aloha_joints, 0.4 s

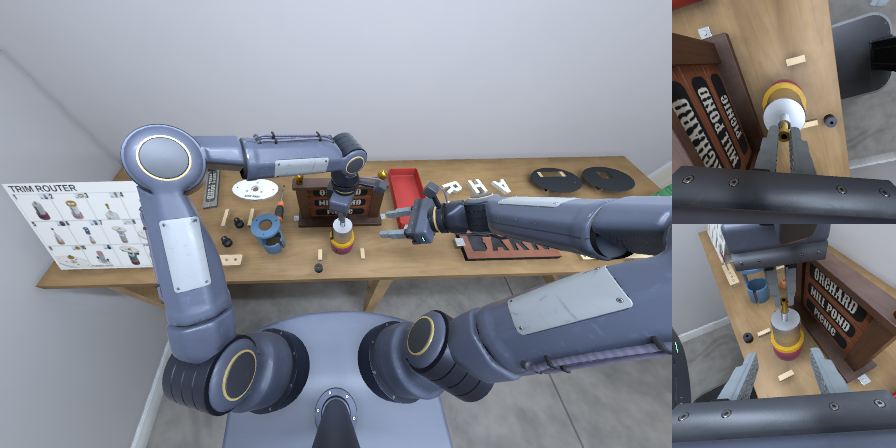R joints 29 6 9 130 48 46 56, 374 -166 217, 33 71 -62, 91 -42 0, 60. L joints -11 50 41 89 -47 74 136, 434 -48 189, 1 1 -100, -93 36 -1, 12. Torso joints 587. Base. Head -3 56. Camera 43 -5 728, 55 -3 -83, -6 -100 0
[-0.200, 0.872, 0.707, 1.547, -0.826, 1.290, 2.381, 0.11, 0.504, 0.101, 0.153, 2.260, 0.843, 0.796, 0.970, 0.54, 0.587, 0.000, 0.000, 0.000, -0.056, 0.983]

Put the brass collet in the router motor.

[-0.199, 0.875, 0.704, 1.550, -0.829, 1.283, 2.382, 0.00, 0.504, 0.101, 0.153, 2.260, 0.843, 0.796, 0.970, 0.54, 0.587, 0.000, 0.000, 0.000, -0.056, 0.982]
